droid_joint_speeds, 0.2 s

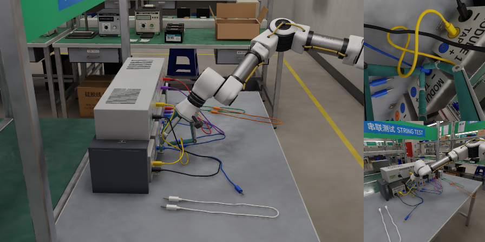R joints 113 23 -123 85 69 -48 74, 863 -93 819, 56 2 -83, 83 3 56, 11, tips 0 -16 168, 10 -2 195, -9 -2 194. Torso joints 221. Base. Camera 736 1152 1460, 4 -92 -40, -100 -4 0

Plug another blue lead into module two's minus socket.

[0.00, 0.01, 0.00, 0.01, -0.01, 0.00, 0.01, 0.93, 0.000, 0.000, 0.000, 0.080, 0.022, 0.026, -0.079, 0.020, 0.025, 0.000, 0.000, 0.000, 0.00]
